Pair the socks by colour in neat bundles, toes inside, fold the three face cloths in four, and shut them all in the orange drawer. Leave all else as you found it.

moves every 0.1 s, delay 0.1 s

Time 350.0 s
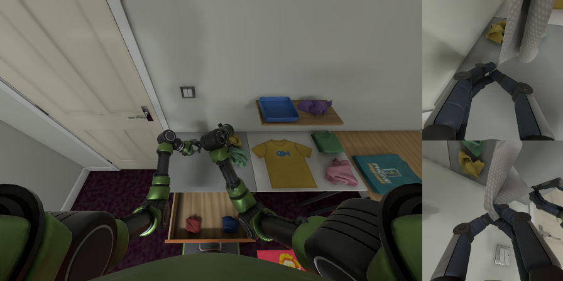C555 R511652371493583556416524452000t500502642i512500646m488497644e540653268 L478685373551566555542536417000t500503645i512496648m488498646e443653271 E500555

R503510525497493498500 L478477521509496519500
R502511525496493498500 L479477521509496518500
R500511524496493498500 L479476521509495518500
R499512524496493497500 L480475522509495518500
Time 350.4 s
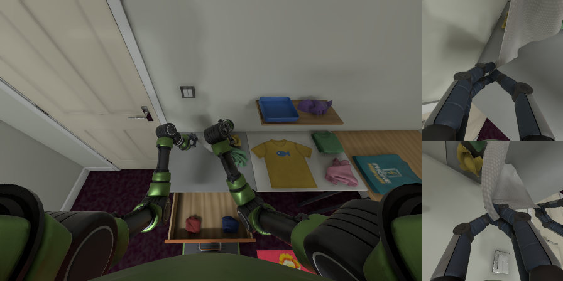C555 R512656379491585552419524446000t500502642i512500646m488497644e539652272 L471679379537569562538550422000t500503645i512496648m488498646e443653274 E500555

R498512524496493498500 L482475521509495518500
R498513524496493498500 L483475520509495518500
R498513523497493498500 L485476519509495518500
R497512521497493498500 L487477518508495517500
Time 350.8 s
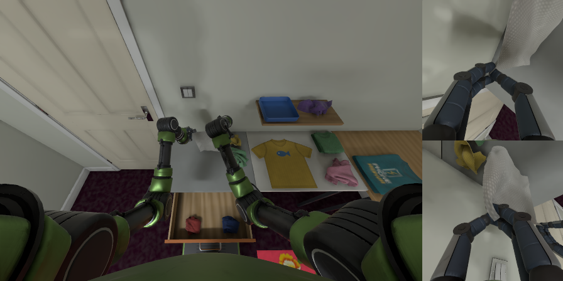C555 R511660387489588547425523438000t500502642i512501646m488497644e538650277 L465671387519568571530565430000t500502645i512496648m488498646e444651278 E500555

R498510517498495498500 L489481515506496514500
R498508513498496498500 L490484512505497510500
L493490507
R502502503
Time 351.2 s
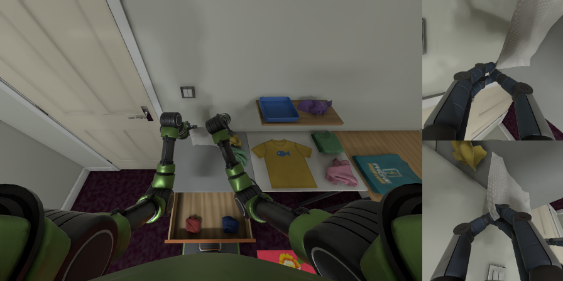C555 R509664392487589544429522433000t500503642i512501646m488497644e537648282 L461665392507565576523573435000t500502645i512496648m488499646e446650281 E500555

R503500500
hold
hold
hold
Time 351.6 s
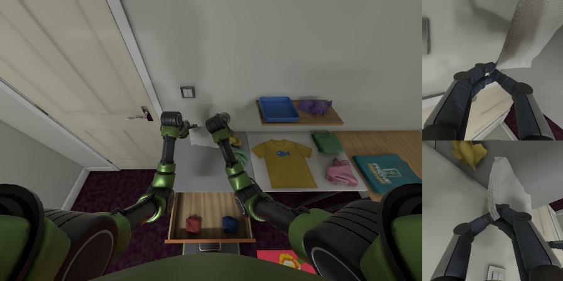C555 R509664393487589543429522433000t500503642i512501646m488497644e537648283 L461664392506564576522574436000t500502645i512496648m488499646e447649282 E500555

hold
hold
hold
hold
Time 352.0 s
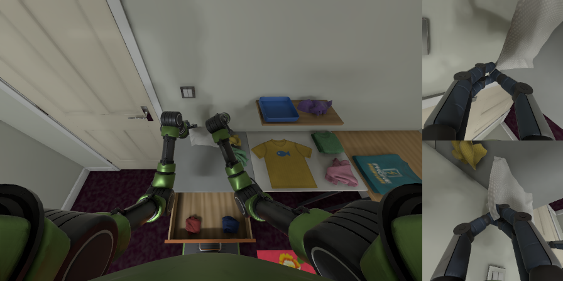C555 R509664393487589543429522433000t500503642i512501646m488497644e537648283 L461664392506564576522574436000t500502645i512496648m488499646e446649282 E500555

hold
hold
hold
hold
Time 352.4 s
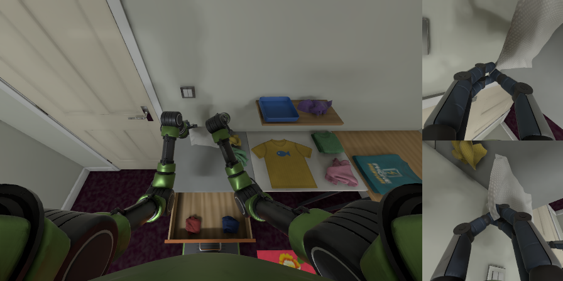C555 R509664393487589543429522433000t500503642i512501646m488497644e537648283 L461664392506564576522574436000t500502645i512496648m488499646e447649282 E500555

hold
hold
hold
hold
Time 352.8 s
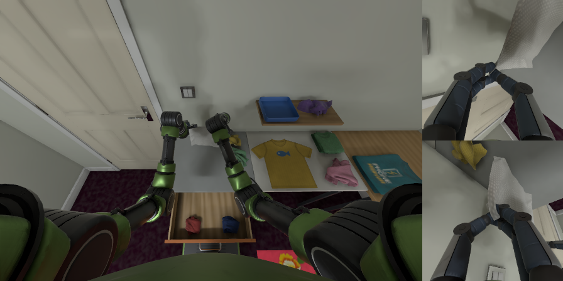C555 R509664393487589543429522433000t500503642i512501646m488497644e537648283 L461664392506564576522574436000t500502645i512496648m488499646e447649282 E500555

hold
hold
hold
hold
